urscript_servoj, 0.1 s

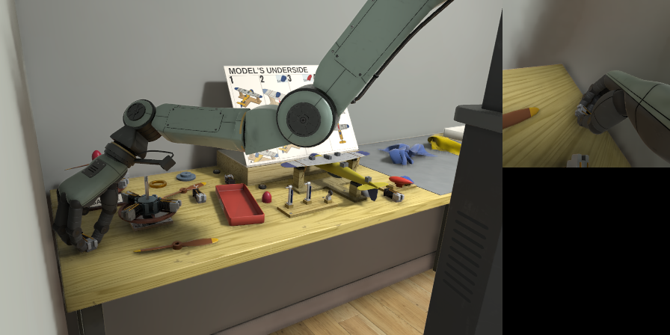R joints -57 28 62 40 -71 -81, 308 594 823, 5 17 -98, -61 78 10, 15, tips 19 38 148, 30 73 150, 7 71 150, -14 49 74. Torso joints 706. Camera -414 446 1196, 92 -23 -31, -24 -97 2
servoj([-0.9922, 0.4807, 1.0883, 0.6968, -1.2385, -1.4085])
rq_move(223)
set_thumb([0.019, 0.038, 0.148])
set_index([0.030, 0.073, 0.150])
set_middle([0.007, 0.071, 0.150])
set_ring([-0.014, 0.049, 0.074])
set_torso([0.706])

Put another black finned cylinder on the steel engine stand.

servoj([-0.9923, 0.4797, 1.0983, 0.6949, -1.2451, -1.4025])
rq_move(254)
set_thumb([0.024, 0.074, 0.133])
set_index([0.028, 0.055, 0.143])
set_middle([0.006, 0.054, 0.141])
set_ring([-0.014, 0.050, 0.071])
